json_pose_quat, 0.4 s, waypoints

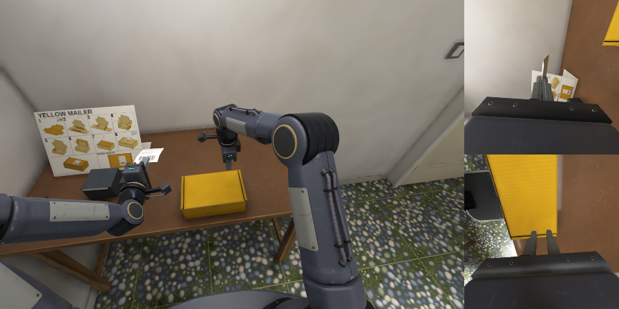R 585 -67 177, 2 0 -100, 100 2 2, 19. L 545 208 273, 98 -2 -17, -17 1 -99, 0. Base. Camera 54 -10 766, 70 -10 -71, -13 -99 0
{"right": {"position": [0.585, -0.067, 0.177], "rotation": [0.007, 0.701, 0.714, 0.005], "gripper": 0.019}, "left": {"position": [0.545, 0.208, 0.273], "rotation": [0.451, -0.535, 0.547, -0.459], "gripper": 0.000}, "base": [0.000, 0.000, 0.000]}

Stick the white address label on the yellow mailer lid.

{"right": {"position": [0.586, -0.067, 0.177], "rotation": [0.008, 0.702, 0.713, 0.006]}, "left": {"position": [0.514, 0.067, 0.212], "rotation": [0.454, -0.541, 0.543, -0.454]}}
